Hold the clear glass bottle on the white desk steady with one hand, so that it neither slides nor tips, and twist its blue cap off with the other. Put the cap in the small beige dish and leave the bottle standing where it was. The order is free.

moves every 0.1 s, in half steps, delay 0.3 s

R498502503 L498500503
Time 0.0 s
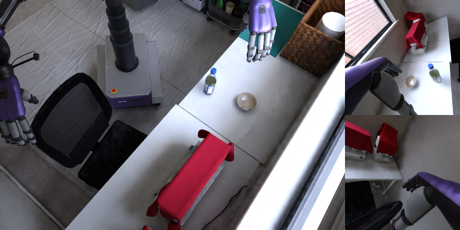C564 R354774370499600500513500401168t526482716i537682718m507683719r478684713l451681680e272765474 L609774486500600500487500599168t526519716i537318718m507317719r478316713l451319680e618781608

hold
Li502500500m501500500r500518502l500504502
Li503500500m502500500r501572489l503539511
Li504500500m503500500r503602448l510593492
Lm503500500r504583408l513603443
Lr504536427l508562421
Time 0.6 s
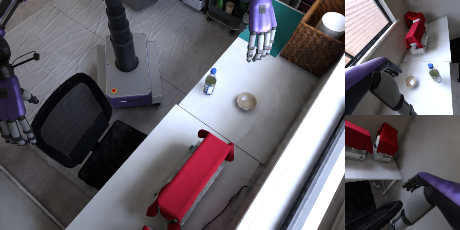C564 R354774370499600500512500401168t526482716i537682718m507683719r478684713l451681680e272765474 L609774486500600500487500599168t526519716i538318718m508317719r478330714l451324682e618781608

Lr501506467l502514441
L498500503l500499479
Rt500501500i500499500m500499500r500499500l500499500 Lt500499500i500502501m500501500r500499493l501498491
R499498504t500509501i500491501m500491500r500491500l500494504 L493500500500504500500t500491502i500512501m500509500
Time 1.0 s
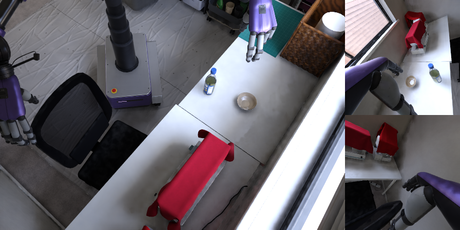C564 R354774370499600500512500401168t526482716i537682718m507683719r478684713l451681680e272765474 L609774486500600500487500599168t526519716i541318718m511317719r482431624l463435619e618781608

R502492507t500512501i500486501m500488500r500488500l500492504 L484502495500508500500t500486502i500514501m500512500r500499495
R510484510500500497500t500515501i500487500m500488500r500488500 L471506488500514500500t500487501i500511500m500512500
R518476516499500494500t500513500i500489500m500488500r500488500 L459508482498522499500t500492500i500510499m500512500
R526470522500500493500t500512500i500488500m500488500r500488500l500499501 L448512473497532500500i500511500m500512500
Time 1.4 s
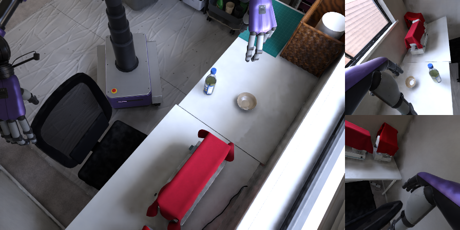C564 R355773371499600500512500401157t526490717i537672720m507675719r478675713l451675683e272765474 L608774485500600501490499600157t526511718i541330720m511325719r483430617l463432604e618781608

R536466529503500492500t500512500i500488500m500488500r500488500l500498501 L435516466498542503500i501511500m500512500
R546466535504500491500t500513500i500488500m500488500r500488500l500496502 L435516466496546502500t500497498i501512500m500512500
R559466542503498490500t500511500i500495500m500488500r500488500l501494503 L443514470495546504500t500490500i500511500m500512500
R566472549502498487500t500503500i500495500m500495500r500495500 L454508478494544505500t500488500i500512500m500512500
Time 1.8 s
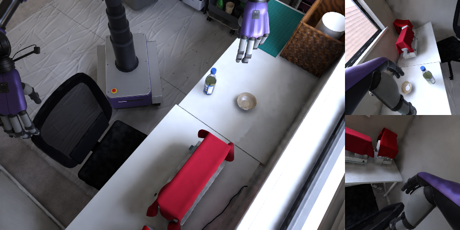C564 R361766375505600500512499401124t526507718i537656719m507659719r478659713l451672685e274764472 L597777479501600502515497599134t526502718i541344720m511341719r483430616l463432604e620775605

R572478551502498487500t500502500i500496500m500495500r500496500l501492503 L466506485491544506500t500489500i500512500m500512500
R578490553505498486500t500505500i500496500m500499500l500487503 L476504489490544507500t500489500i500512500m500512500
R581500556505498486500t500502500m500498500l499497501 L480506493492546507500t500489500i500510500m500512500e493516450
R584506558506498485500t500506500i500496500m500498500l499494501e554520488 L483506492495546506500t500489500i500505500m500505500e491514436
